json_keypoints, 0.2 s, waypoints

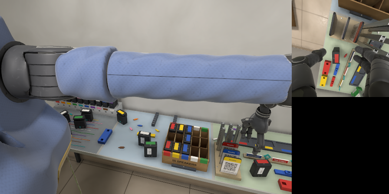R 350 -998 213, 1 2 -100, 100 -2 1, 85, tips 0 -55 177, 15 53 178, -15 53 178. Base. Camera -378 -494 923, 86 4 -51, 4 -100 -1
{"arm": {"points": [349.0, -999.5, 333.5, 297.1, -996.4, 213.2, 402.4, -998.8, 213.8], "thumb": [0.0, -54.7, 176.6], "index": [15.2, 53.3, 177.9], "middle": [-15.2, 52.9, 177.8]}, "base": [0.0, 0.0, 0.000]}

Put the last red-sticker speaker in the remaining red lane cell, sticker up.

{"arm": {"points": [336.9, -1054.3, 318.5, 285.2, -1053.1, 198.1, 390.5, -1055.1, 198.9], "thumb": [0.0, -54.3, 176.6], "index": [15.2, 53.7, 177.9], "middle": [-15.2, 53.2, 177.8]}, "base": [0.0, 0.0, 0.001]}
